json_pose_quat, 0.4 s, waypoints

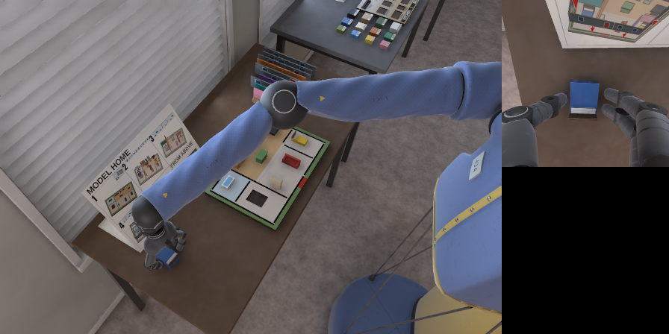R 916 159 33, -1 -3 -100, -35 -94 3, 63, tips 0 -44 176, 15 42 178, -15 41 178. Base. Camera 526 592 1285, 14 -55 -82, -97 -26 1
{"arm": {"position": [0.916, 0.159, 0.033], "rotation": [0.015, 0.984, -0.178, -0.005], "gripper": 0.063, "thumb": [0.000, -0.044, 0.176], "index": [0.015, 0.042, 0.178], "middle": [-0.015, 0.041, 0.178]}, "base": [0.000, 0.000, 0.000]}

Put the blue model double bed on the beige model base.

{"arm": {"position": [0.915, 0.160, 0.031], "rotation": [0.014, 0.984, -0.179, -0.002], "gripper": 0.061, "thumb": [0.000, -0.041, 0.176], "index": [0.015, 0.039, 0.178], "middle": [-0.015, 0.039, 0.178]}, "base": [0.000, 0.000, 0.001]}
